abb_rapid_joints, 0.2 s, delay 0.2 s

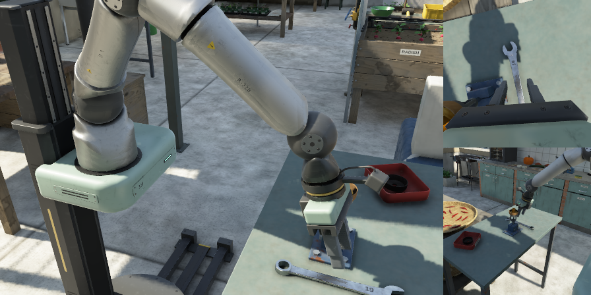R joints 38 39 31 100 -34 30 18, 624 -147 79, 32 -4 -95, -12 -99 0, 42. Torso joints 484. Camera 625 -705 576, -32 82 -48, 93 36 -2
MoveAbsJ [37.8,39.4,30.8,100.0,-33.7,29.6,18.2], vmax, fine, tool0;
g_MoveTo 42.0;
Set_torso [483.7];

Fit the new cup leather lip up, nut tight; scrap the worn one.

MoveAbsJ [40.4,41.7,32.7,101.2,-35.4,25.8,11.9], vmax, fine, tool0;
